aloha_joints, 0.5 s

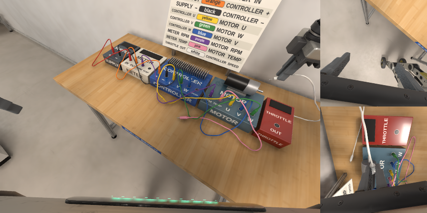R joints 74 64 -63 89 83 -101 130, 462 -389 193, 1 2 -100, -96 29 -1, 11. L joints -25 65 51 127 83 -111 10, 294 429 215, 20 -3 -98, -15 -99 0, 110. Torso joints 480. Base. Head 2 54. Camera 113 2 483, 58 2 -81, 3 -100 0
[-0.430, 1.142, 0.888, 2.212, 1.441, -1.932, 0.178, 1.00, 1.288, 1.122, -1.096, 1.560, 1.456, -1.768, 2.264, 0.10, 0.480, 0.000, 0.000, 0.000, 0.034, 0.950]

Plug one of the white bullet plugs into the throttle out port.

[-0.430, 1.142, 0.887, 2.212, 1.441, -1.931, 0.178, 1.00, 1.291, 1.193, -1.153, 1.946, 1.328, -1.935, 2.288, 0.00, 0.480, 0.000, 0.000, 0.000, 0.033, 0.950]
